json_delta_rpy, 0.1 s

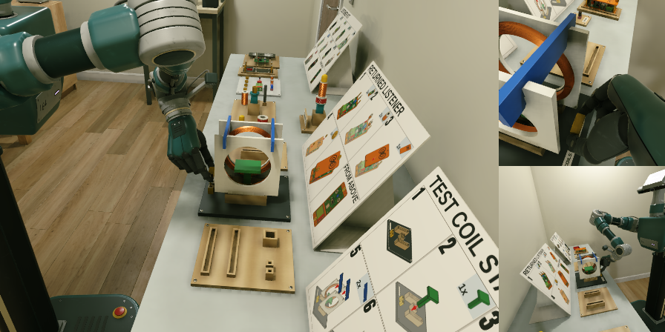R 444 -35 60, 48 -4 -88, -12 -99 -2, 14, tips 15 26 124, 15 66 125, 6 45 63, -10 42 56, -22 41 51. Base. Camera 460 -763 526, 8 85 -52, 100 -7 4

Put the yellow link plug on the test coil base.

{"arm": {"position": {"x": 0.1, "y": 0.0, "z": -1.3}, "grip": 0.00}}
